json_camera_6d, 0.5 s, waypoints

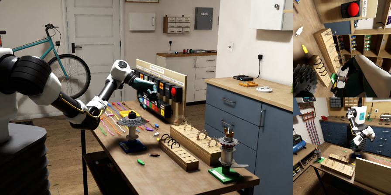R 22 38 1361, 27 85 -45, 91 -8 40, 33, tips 15 14 124, 15 80 126, 6 44 75, -10 40 66, -21 39 60. Base. Camera 581, 1 -97 -25
{"arm": {"position": [0.022, 0.038, 1.361], "rotation": [-0.303, 0.517, 0.800, 0.914, -0.079, 0.398], "gripper": 0.033, "thumb": [0.015, 0.014, 0.124], "index": [0.015, 0.080, 0.126], "middle": [0.006, 0.044, 0.075], "ring": [-0.010, 0.040, 0.066], "little": [-0.021, 0.039, 0.060]}, "base": [0.000, 0.000, 0.000]}

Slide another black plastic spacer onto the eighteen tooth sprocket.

{"arm": {"position": [0.096, 0.118, 1.312], "rotation": [-0.420, -0.066, 0.905, 0.903, -0.126, 0.410], "gripper": 0.034, "thumb": [0.015, 0.013, 0.124], "index": [0.015, 0.080, 0.126], "middle": [0.006, 0.044, 0.075], "ring": [-0.010, 0.040, 0.066], "little": [-0.021, 0.039, 0.059]}, "base": [0.000, 0.000, 0.000]}
